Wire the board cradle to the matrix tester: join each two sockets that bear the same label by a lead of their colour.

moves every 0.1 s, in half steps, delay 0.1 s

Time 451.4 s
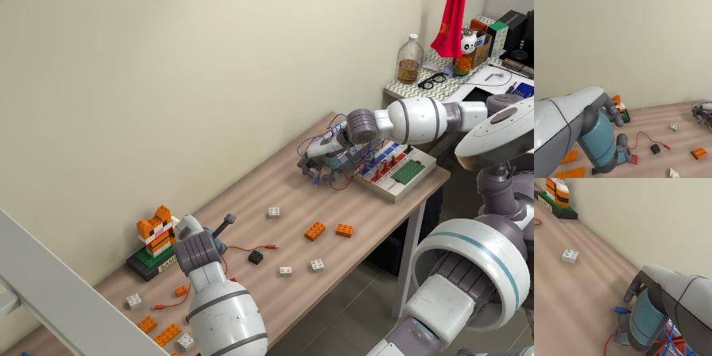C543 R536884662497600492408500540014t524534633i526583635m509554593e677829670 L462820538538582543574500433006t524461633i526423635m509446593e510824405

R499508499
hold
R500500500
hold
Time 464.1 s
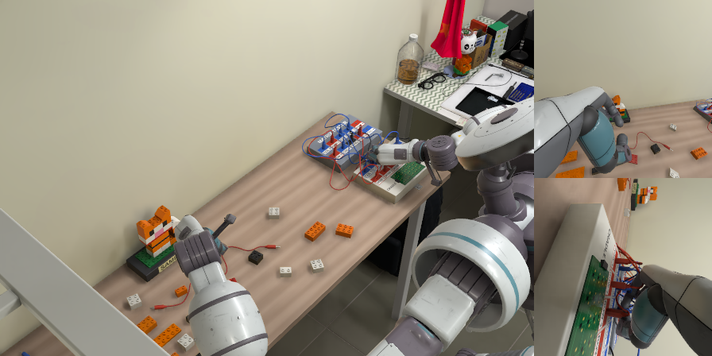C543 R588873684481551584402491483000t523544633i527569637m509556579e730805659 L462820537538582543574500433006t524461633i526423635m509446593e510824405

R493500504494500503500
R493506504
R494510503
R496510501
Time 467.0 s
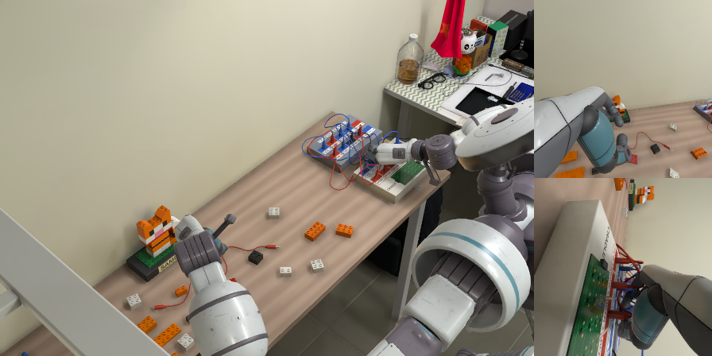C543 R587874685480554582402489483000t521543634i527567635m509556579e729806659 L462820537538582543574500433006t524461633i526423635m509446593e510824405

Rt505517492i503485492
R499508501
R500512503i503485491
R501514504
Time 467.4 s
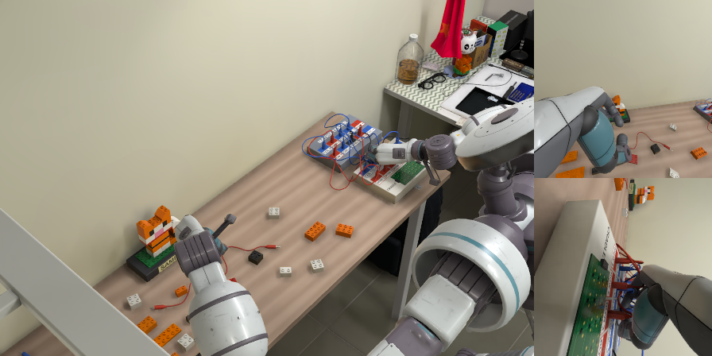C543 R587875685480554582402489483000t520544634i528567636m509556579e729806659 L462820537538582543574500433006t524461633i526423635m509446593e510824405

R501516504
R501516504
R501516504
hold
hold
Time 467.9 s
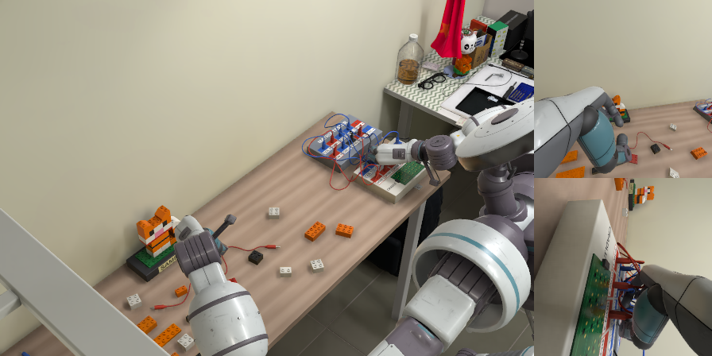C543 R587875685480554582402489483000t519544633i528567635m509556579e729806659 L462820537538582543574500433006t524461633i526423635m509446593e511824405

R501512504
R501510504t507515493i502487492
R504508502t507514494i502487493
R506508500i502488493
R506510497t507513494
R506514497i502488493
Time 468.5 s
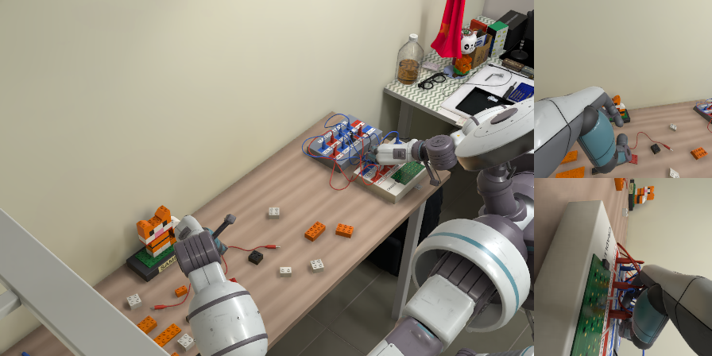C543 R587875684480554582402489483000t520544633i529567636m509556579e729806659 L461820537538582543574500433006t524461633i526423635m509446593e510824405

R506518497
R506518497
hold
hold
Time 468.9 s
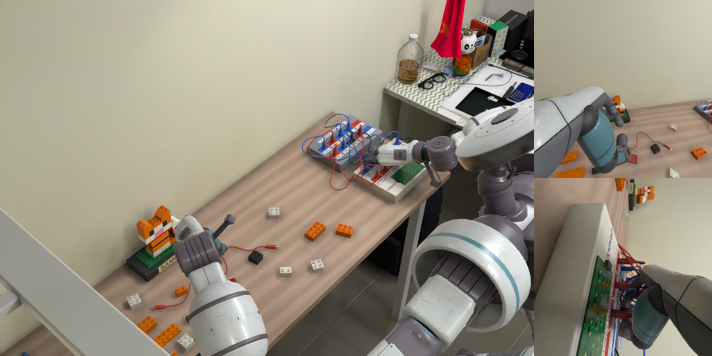C543 R588875684480554582402489484000t520544633i527568636m509556579e730806659 L462820537538582543574500433006t524461633i526423635m509446593e510824405

hold
R503514497t506516493i503485492
R504514496t506516492i503485491
R504518496i503484491
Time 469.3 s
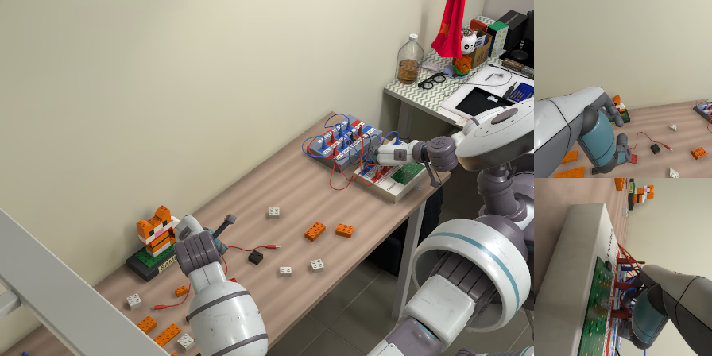C543 R588876684481554582402488484000t520544633i528568636m509556579e730806659 L461820537538582543574500433006t524461633i526423635m509446593e510824405

R504520496
hold
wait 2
R503512497
R501502499
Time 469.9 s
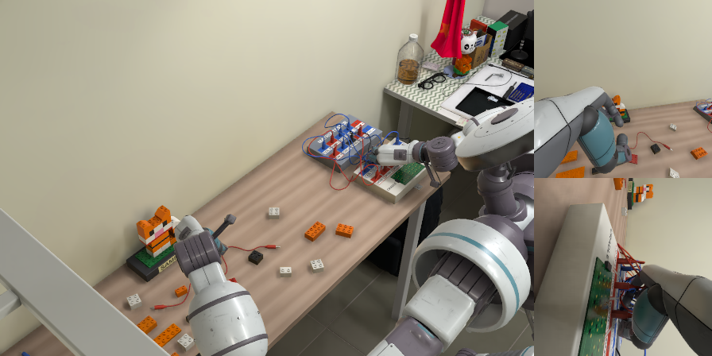C543 R588875684481554582402488485000t520544633i528568636m509556579e730806659 L462821537538582543574500433006t524461633i526423635m509446593e511824405

Rt505512495i501490494m500499503
Rt504503498i500501498m500500507
Rt503497500i499508500m500497510
R500502497t503496500i499508500m500499510
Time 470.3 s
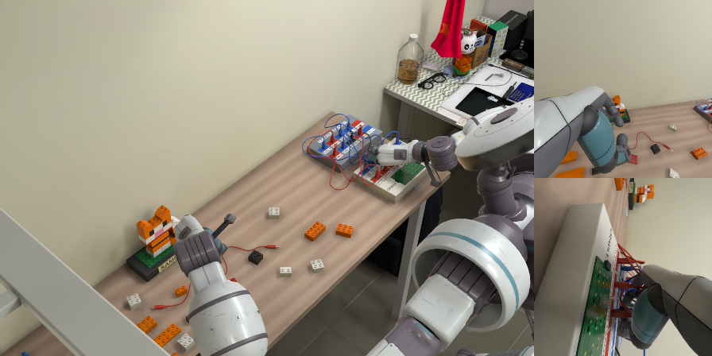C543 R588875684481554582402489484000t523544633i527571635m509554586e730806659 L462820538538582543574500433006t524461633i526423635m509446593e510824405

Rt502496500i499507500m500500507
Ri499505500
Rt500499500
hold
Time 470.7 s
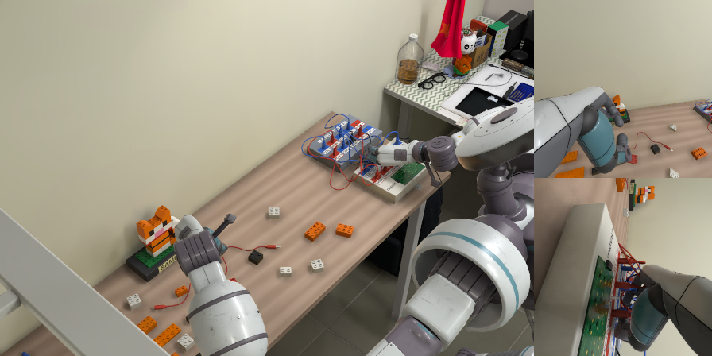C543 R588876684480554582402489484007t525539633i526579635m509554593e730806659 L461820538538582543574500433006t524461633i526423635m509446593e510824405

Rt499501500
Ri500499500
hold
R500498500
R501492501i500498499
R504484502
R504478502
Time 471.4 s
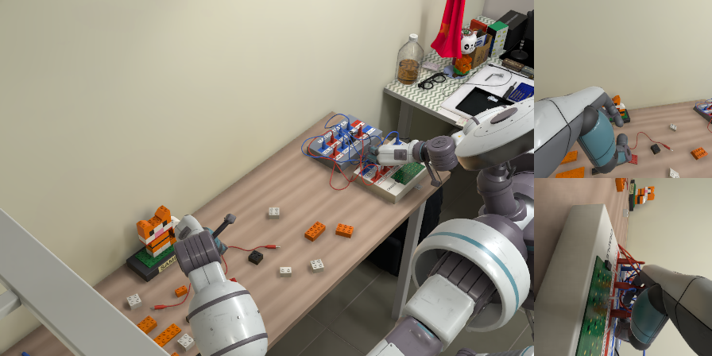C543 R588875684480554582402489483005t524541633i526577635m509554593e731805659 L461820538538582543574500433006t524461633i526423635m509446593e510824405

R504478502i500499500
R501482501t500504500i500496500
R501486501
Rt500504500i500496500
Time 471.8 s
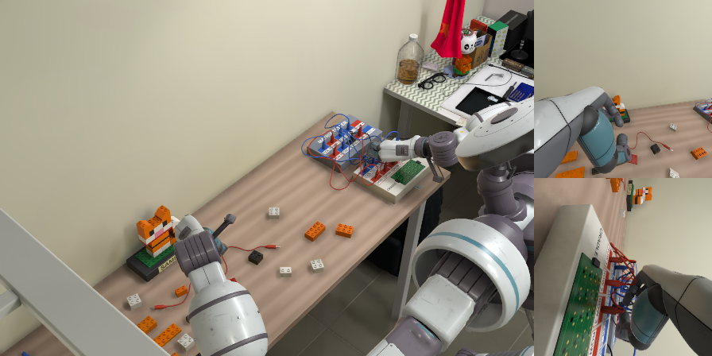C543 R589870684480554582402489483001t524542633i527574635m509554593e732803658 L462820537538582543574500433006t524461633i526423635m509446593e510824405

Rt500503500i500496500
Rt500503500i500496500
Rt500503500i500496500
Rt500503500i500495500
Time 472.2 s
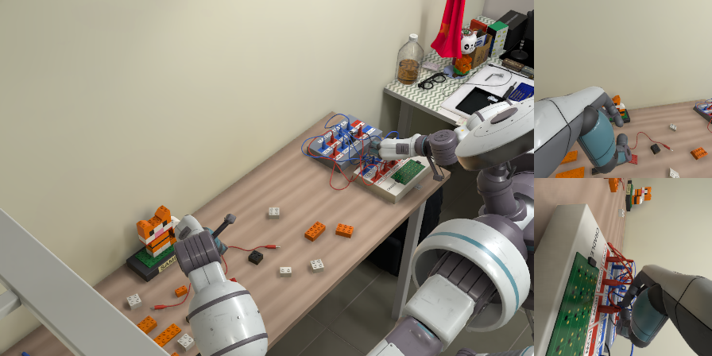C543 R589870684480554582402489483000t524546633i527570635m509554593e732803658 L462820537538582543574500433006t524461633i526423635m509446593e510824405

Rt501504498i501495498m500500499
R500504503t502511494i502489494m500500496
R500508503t502516491i503484490
R501512501m500500496
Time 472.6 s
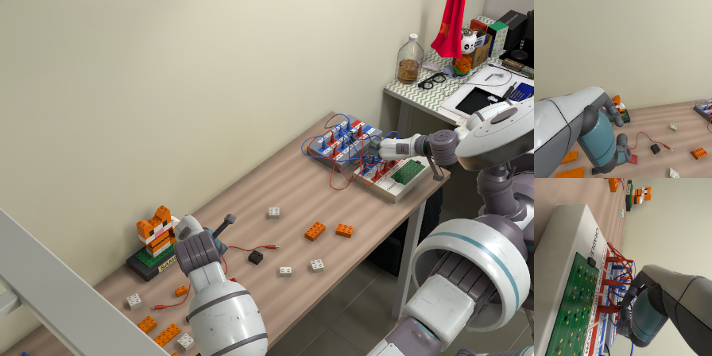C543 R589870684480553582402489483000t524546634i527569636m509554590e732803658 L462820537538582543574500433006t524461633i526423635m509446593e510824405

R503518503t503516491m500500496
R503520503m500500496
R501522504m500500496
R503524506
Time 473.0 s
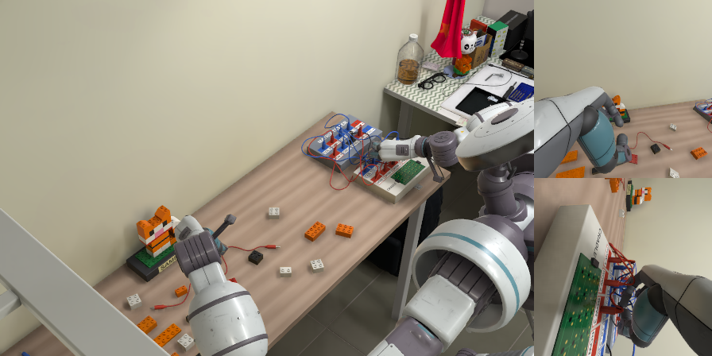C543 R589871684480554582402489483000t522546634i531570637m509554585e732803658 L462820537538582543574500433006t524461633i526423635m509446593e511824405

R503524506m500500496
R504526504
R504528504
Rm500501498
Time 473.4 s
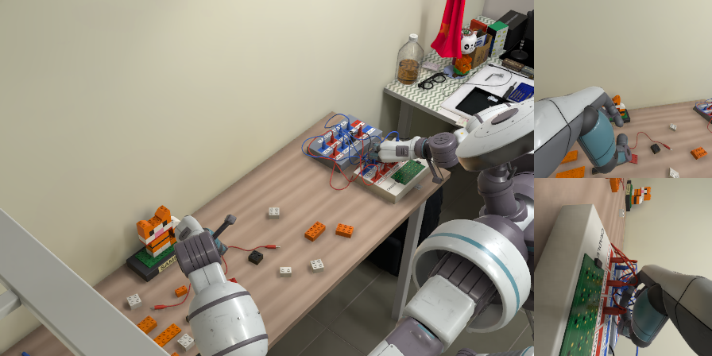C543 R589872684479554582402488484000t522547633i530570637m509554581e731804658 L462820537538582543574500433006t524461633i526423635m509446593e511824405

hold
hold
hold
R501508501
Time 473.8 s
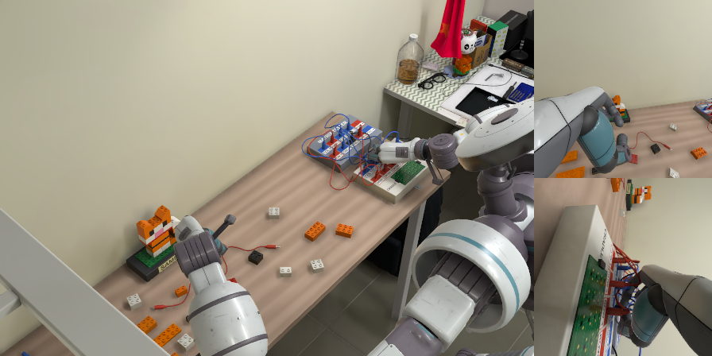C543 R589873684480554581402488484000t522547633i531570637m509555579e731804658 L462820537538582543574500433006t524461633i526423635m509446593e511824405

R501500499t504516492
R500498497t503511494i499488492m500500503
Rt502501498i498497496m500499508
Rt501493500i497505498m500498510
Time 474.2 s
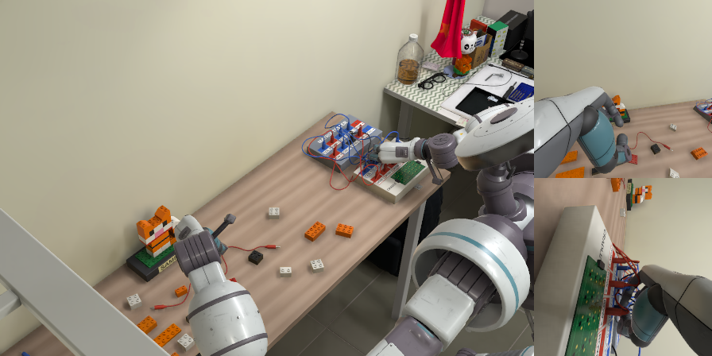C543 R589873684481554582402489484000t523546633i529570636m509555581e731804658 L461821538538582543574500433006t524461633i526423635m509446593e510824405

Rt501493500i498508499m500500508
Rt501493501i498508501m500501506
Rt500497500i498505500
Rt500499500i499502500
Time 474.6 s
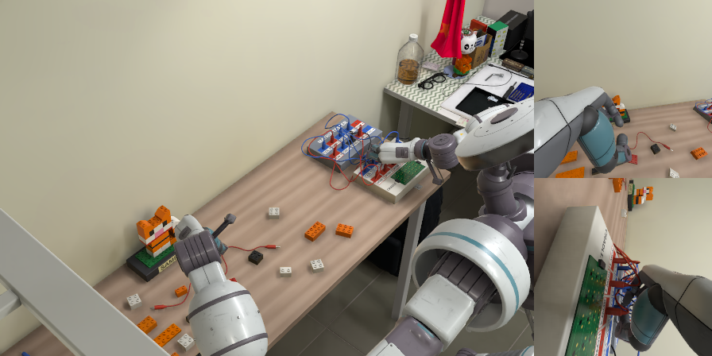C543 R589873684480554582402489483007t524539633i526578635m509555592e731804658 L462820537538582543574500433006t524461633i526423635m509446593e510824405

Rt500501500i500499500
Ri500498500
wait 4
R501498501
R500494503t500502499i500497499m500500499
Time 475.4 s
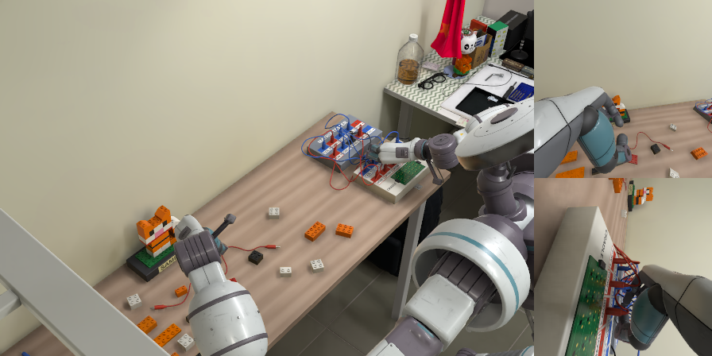C543 R589873684480554582402489483007t524539633i526578635m509555592e731804658 L461820537538582543574500433006t524461633i526423635m509446593e510824405

R501490504t500501500i500499500m500500501
R500490506t500501499i500498499m500499500
R500492506t501506498i501494498m500500498
Rt500502500i500498500m499500500
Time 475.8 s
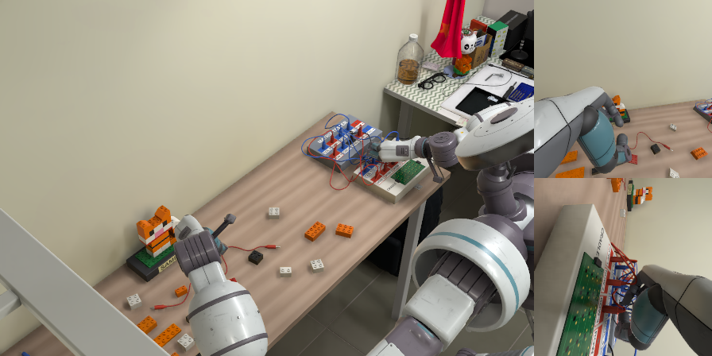C543 R589871685480554582402489483004t524541633i527576634m509554592e732803658 L462820537538582543574500433006t524461633i526423635m509446593e510824405

R501498501t499503501i500497501m500500501
Rt499502502i500497502
Rt500503501m500500501
Rt500504500i500500501
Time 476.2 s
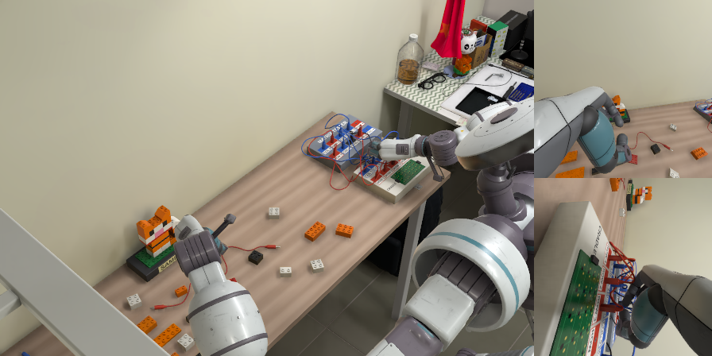C543 R589871685480554582402489483000t524545634i527571636m509554593e732803658 L461820537538582543574500433006t524461633i526423635m509446593e510824405

Rt500505500i500501500
hold
R499504501t501501498i501496498
R499508501t501506496i501490496m500500497
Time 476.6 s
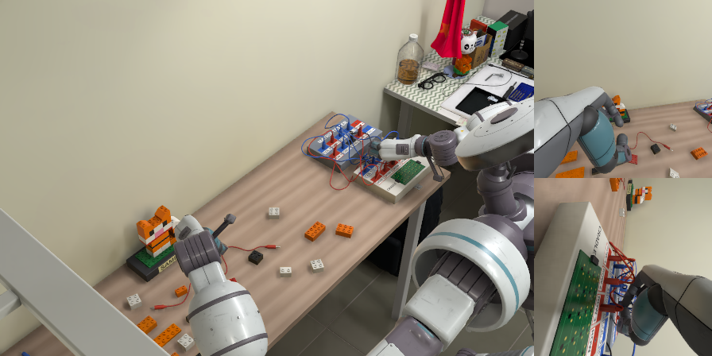C543 R589871685480554582402489483000t524549634i527572636m508554593e732803658 L462820538538582543574500433006t524461633i526423635m509446593e510824405

R500514500t502511493i502486493m500499496
R501516501t503514492i503486492m500500496
R501518501m500500496
R501520501m500500496
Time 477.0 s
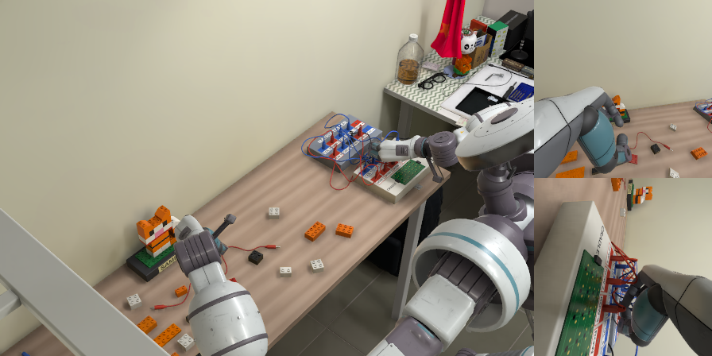C543 R589872685480553582402489483000t523549632i528569635m509554589e732804658 L462820537538582543574500433006t524461633i526423635m509446593e511824405

R503524500m500500496
R503528500m500500496
hold
R503528500m500500496
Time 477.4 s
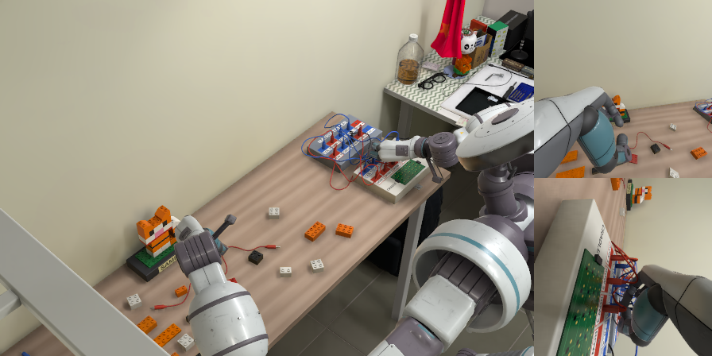C543 R589872685479553582402488483000t523549632i529569634m509554583e732804658 L462820537538582543574501433006t524461633i526423635m509446593e511824405

hold
hold
R501514499m500501498
R501500499
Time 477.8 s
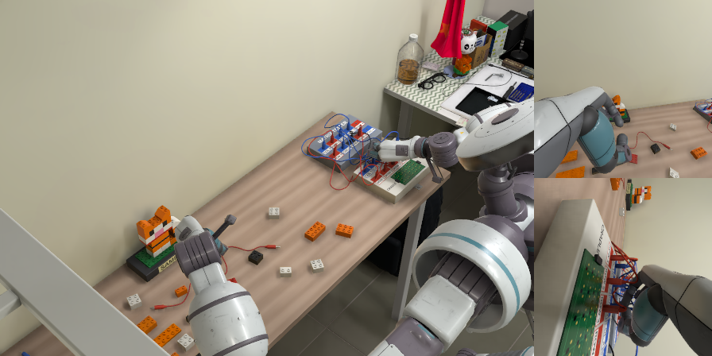C543 R589872685479553582402488483000t523549632i529569634m509554580e732804658 L462820537538582543574500433006t524461633i526423635m509446593e511824405

R501498499t503508496i501491496m500500502
Rt502498499i499500499m500499508
Rt501491501i498507501m500498510
Rt501490501i498509501m500499509
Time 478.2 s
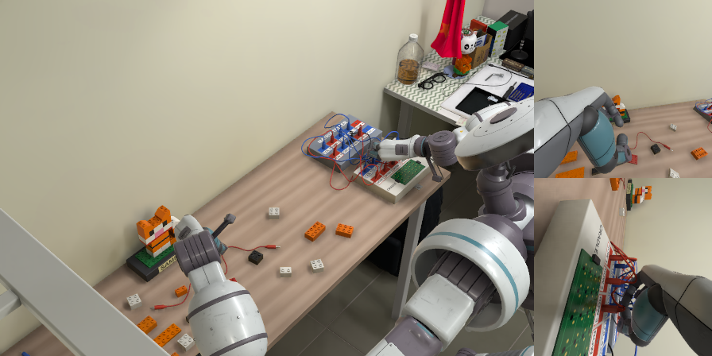C543 R589872685480554582402489483000t524547632i528570634m509554585e732804658 L461820538538582543574500433006t524461633i526423635m509446593e510824405

Rt500492501i498508501m500501506
Rt500497500i499503500
Rm500501502
Ri500499500
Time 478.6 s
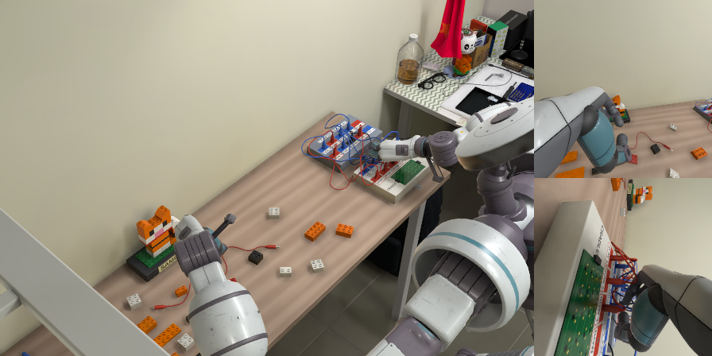C543 R589872685480554582402489483007t524539633i526578635m509554592e732804658 L461820538538582543574500433006t524461633i526423635m509446593e510824405

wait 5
E507500
E527500
E547500
E554500
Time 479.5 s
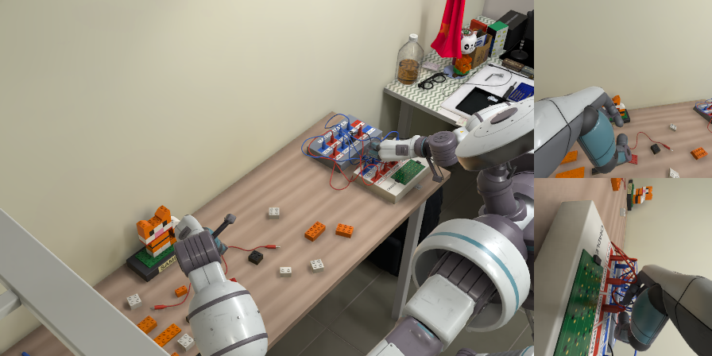C543 R589872685480554582402489483007t524539633i526577635m509554593e732804658 L461820537538582543574500433006t524461633i526423635m509446593e510824405

E541500
hold
hold
hold
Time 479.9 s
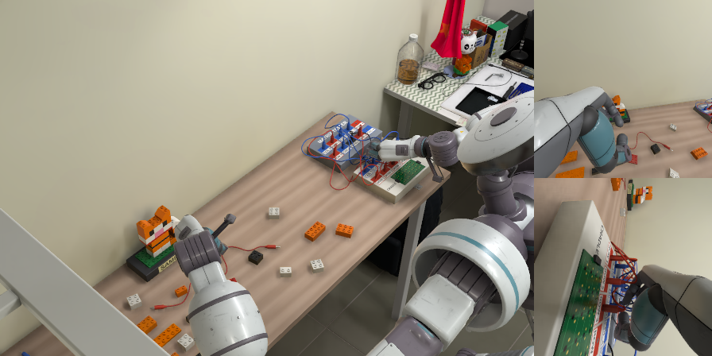C543 R589872685480554582402489483007t524539633i526577635m509554593e732804658 L461820537538582543574500433006t524461633i526423635m509446593e510824405

hold
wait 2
R500498496 L489506497500496500500i500499500
R501494490 L476512493500490500500
R504486482 L456520486502482499500
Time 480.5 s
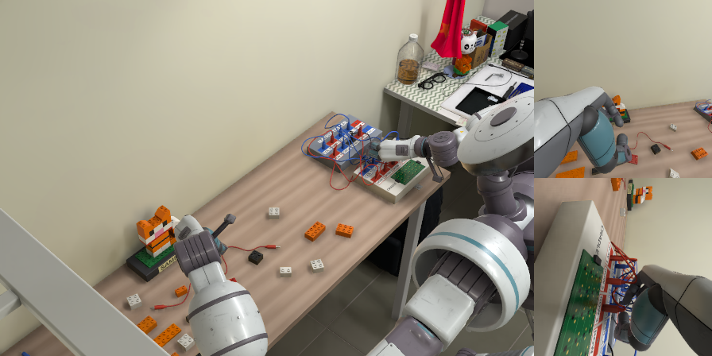C543 R589871684480554582402489483007t524539633i526577635m509554593e732803658 L460821537537582544576500435006t524461633i526423635m509446593e511825404

R507478476 L437528478502474499500
R508468468 L424532474503468501500
R507460467 L416532471501464502500
R507454471496502500500 L411534471501462502500
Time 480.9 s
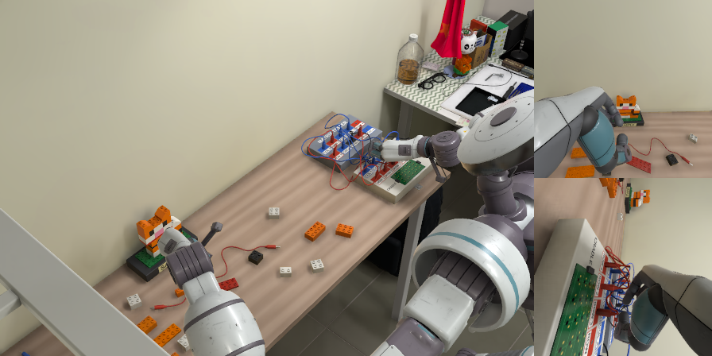C543 R590866679480554582402489483007t524539633i526577635m509554593e734801657 L446827533529581551587501450007t524461633i526422635m509446593e513827403

R508452477488504502500 L406532470501462502500
R504454486480508504500 L404534471503460501500
R500458496474510507500 L403532469503460501500
R500464504470512508500 L407530472501460502500
